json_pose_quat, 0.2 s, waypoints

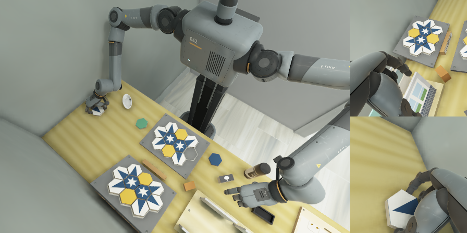R 510 -471 922, 0 -1 -100, 78 -62 0, 41, tips 17 7 120, 27 84 118, 6 45 63, -14 43 56. L 466 399 1168, 3 -5 -100, -77 64 -5, 53, tips 17 0 124, 28 -94 125, 6 -44 75, -13 -40 67. Base. Camera 649 210 1845, -39 -26 -89, -60 80 3
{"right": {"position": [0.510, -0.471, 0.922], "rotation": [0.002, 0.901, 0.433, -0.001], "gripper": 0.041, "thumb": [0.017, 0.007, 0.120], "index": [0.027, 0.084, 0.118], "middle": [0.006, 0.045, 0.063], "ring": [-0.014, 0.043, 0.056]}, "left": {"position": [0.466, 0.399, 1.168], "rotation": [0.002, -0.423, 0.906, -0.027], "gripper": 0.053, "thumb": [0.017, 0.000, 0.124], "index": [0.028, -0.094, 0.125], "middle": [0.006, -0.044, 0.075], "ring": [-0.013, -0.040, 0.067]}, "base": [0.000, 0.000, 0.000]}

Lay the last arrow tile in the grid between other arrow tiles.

{"right": {"position": [0.510, -0.472, 0.923], "rotation": [0.001, 0.901, 0.434, -0.002], "gripper": 0.025, "thumb": [0.018, 0.016, 0.119], "index": [0.026, 0.076, 0.118], "ring": [-0.013, 0.042, 0.056]}, "left": {"position": [0.466, 0.400, 1.168], "gripper": 0.052, "index": [0.027, -0.094, 0.124], "middle": [0.006, -0.044, 0.074], "ring": [-0.013, -0.040, 0.066]}}
